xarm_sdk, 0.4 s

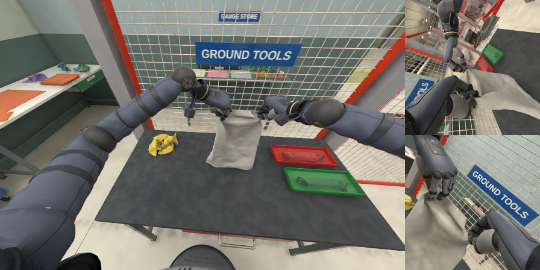R 592 -194 1205, 37 16 -91, 84 36 41, 0, tips 13 46 122, 18 56 125, 4 54 125, -13 50 122, -28 51 109. L 588 -29 1204, 40 -10 -91, 1 99 -11, 0, tips 16 -50 120, 29 -52 125, 5 -56 127, -12 -48 122, -27 -50 109. Base. Head 5 45. Camera 131 7 1543, 70 6 -71, 9 -100 0
right.set_servo_cartesian([592.0, -194.1, 1204.8, 156.1, 0.2, 113.3])
right.set_gripper_position(0)
right.move_thumb(13.2, 46.2, 121.6)
right.move_index(17.6, 56.3, 125.4)
right.move_middle(3.9, 54.3, 125.3)
right.move_ring(-12.7, 49.5, 122.0)
right.move_little(-27.6, 51.4, 109.4)
left.set_servo_cartesian([588.5, -28.6, 1204.2, -173.4, 23.6, -178.1])
left.set_gripper_position(0)
left.move_thumb(15.5, -49.6, 120.0)
left.move_index(28.9, -52.4, 124.9)
left.move_middle(4.9, -56.5, 126.7)
left.move_ring(-12.3, -47.6, 121.6)
left.move_little(-27.2, -49.6, 109.5)
base.move(0.0, 0.0, 0.0)
head.move(5.0, 45.0)

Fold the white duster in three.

right.set_servo_cartesian([592.4, -194.3, 1237.9, 156.1, 0.2, 113.3])
right.move_thumb(19.2, 71.4, 107.4)
right.move_index(20.0, 36.2, 116.5)
right.move_middle(4.8, 45.6, 120.8)
right.move_ring(-12.7, 49.9, 122.0)
right.move_little(-27.7, 51.4, 109.4)
left.set_servo_cartesian([589.0, -28.3, 1238.5, -173.4, 23.6, -178.2])
left.move_thumb(18.8, -69.4, 109.2)
left.move_index(19.5, -35.9, 116.8)
left.move_middle(4.8, -44.4, 120.2)
left.move_ring(-12.3, -47.5, 121.6)
left.move_little(-27.5, -50.1, 109.5)
